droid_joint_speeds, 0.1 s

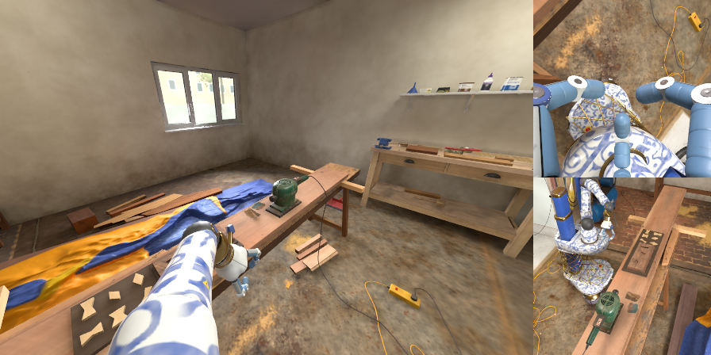R joints 65 -27 39 132 -10 54 144, 302 -170 204, 4 -49 -87, -97 -23 9, 35, tips 0 -28 136, 21 12 131, -21 12 131. Torso joints 355. Base. Head -49 23. Camera 1 81 685, 60 -69 -39, -75 -66 0

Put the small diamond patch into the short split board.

[-1.00, 0.58, -0.54, -0.64, 0.18, 0.20, -1.00, 0.69, 0.000, 0.033, -0.034, 0.000, 0.000, 0.000, 0.000, 0.000, 0.000, -0.002, 0.000, 0.000, 0.00, 0.00, 0.00]
